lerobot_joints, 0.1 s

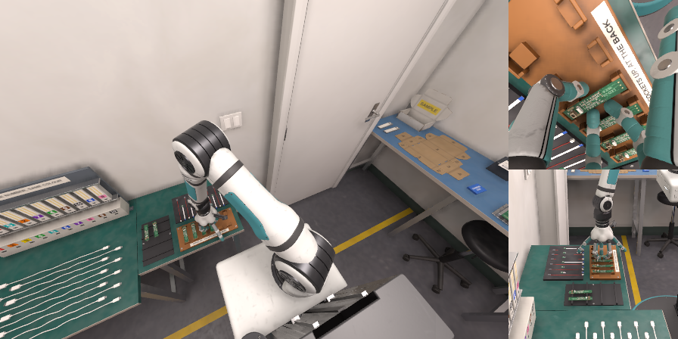R joints -30 50 115 0 15 -60, 446 220 824, 0 0 -100, 0 100 0, 28, tips 0 -23 146, 107 -35 134, 14 18 146, -12 17 146, -102 -33 138. Torso joints 790. Base. Camera 12 158 1731, 58 -26 -77, -40 -92 0
{"j1.pos": -29.6, "j2.pos": 49.8, "j3.pos": 114.5, "j4.pos": -0.2, "j5.pos": 15.5, "j6.pos": -60.4, "grip.pos": 18, "thumb_x.pos": 0.0, "thumb_y.pos": -22.9, "thumb_z.pos": 145.9, "index_x.pos": 107.1, "index_y.pos": -35.1, "index_z.pos": 134.4, "middle_x.pos": 14.0, "middle_y.pos": 17.8, "middle_z.pos": 145.9, "ring_x.pos": -12.2, "ring_y.pos": 16.6, "ring_z.pos": 146.0, "little_x.pos": -101.6, "little_y.pos": -33.4, "little_z.pos": 138.2, "t1.pos": 790.0, "forward.pos": 0.0, "left.pos": 0.0, "turn_left.pos": 0.0}

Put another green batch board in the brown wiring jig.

{"j1.pos": -29.6, "j2.pos": 49.8, "j3.pos": 114.5, "j4.pos": -0.2, "j5.pos": 15.5, "j6.pos": -60.4, "grip.pos": 18, "thumb_x.pos": 0.0, "thumb_y.pos": -22.3, "thumb_z.pos": 145.5, "index_x.pos": 112.1, "index_y.pos": -36.1, "index_z.pos": 129.9, "middle_x.pos": 13.0, "middle_y.pos": 17.8, "middle_z.pos": 145.4, "ring_x.pos": -12.8, "ring_y.pos": 17.2, "ring_z.pos": 146.3, "little_x.pos": -111.1, "little_y.pos": -35.9, "little_z.pos": 130.7, "t1.pos": 789.9, "forward.pos": 0.0, "left.pos": -0.2, "turn_left.pos": 0.0}
